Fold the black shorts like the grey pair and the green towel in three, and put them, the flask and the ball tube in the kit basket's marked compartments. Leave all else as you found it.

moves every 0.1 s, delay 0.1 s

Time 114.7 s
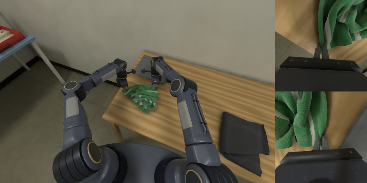C555 R530694393498598482505518598005e550610331 L475694387506599484530483406005e421626337 E508555

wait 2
R502494497502499500500 L500494498501502501500
R503487496503497499500 L500486496502505501500
R504481495504496499500 L500480495503506501500
R502479495504495500500 L499479496504506501500
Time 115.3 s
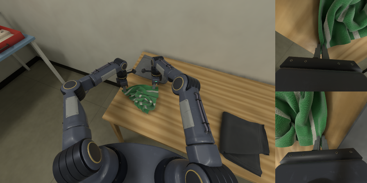C555 R531690392500599485502515599005e553601331 L475690386504599486526485405005e420623336 E508555

R502478496504495500500 L499478497504507501500
R502479496504495500500 L499478496504507501500e495489499
R503478495504495500500 L500477496504507501500e496492499
R503477495504495500500 L500477496504507501500
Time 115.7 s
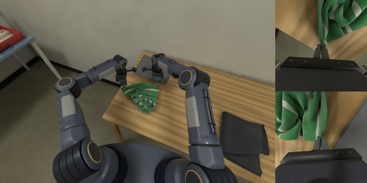C555 R531682391501600491495509599005e557590328 L474682385502600491517491402005e417618336 E508555

R502475495505497500500 L500475497504506501500
R502474494506498500500 L500474497505505501500
R503473494506500500500 L500472498506504500500
R503472494506501500500 L500471497507502500500e494486497
